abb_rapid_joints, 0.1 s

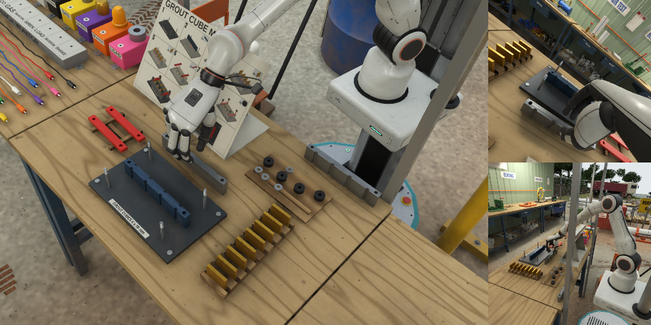R joints 17 24 106 44 25 -76, 694 -107 78, 3 1 -100, 99 16 3, 28, tips 21 42 177, 34 91 178, 9 91 177, -14 57 93, -31 56 84. Torso joints 493. Base. Camera 1143 574 1011, -44 -47 -77, -79 61 7
MoveAbsJ [17.0,24.1,106.0,44.1,24.7,-75.6], vmax, fine, tool0;
g_MoveTo 27.9;
Set_thumb [21.3,42.0,176.6];
Set_index [34.0,91.4,178.3];
Set_middle [8.8,91.0,177.4];
Set_ring [-14.4,57.3,93.5];
Set_little [-30.8,56.0,83.8];
Set_torso [492.9];
Set_base [0.0,0.0,0.0];

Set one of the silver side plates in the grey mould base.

MoveAbsJ [17.0,24.2,106.0,43.6,24.8,-75.2], vmax, fine, tool0;
g_MoveTo 28.0;
Set_thumb [21.4,41.8,176.6];
Set_index [34.0,91.5,178.3];
Set_middle [8.8,90.8,178.1];
Set_ring [-14.4,57.4,93.0];
Set_little [-29.6,55.0,84.3];
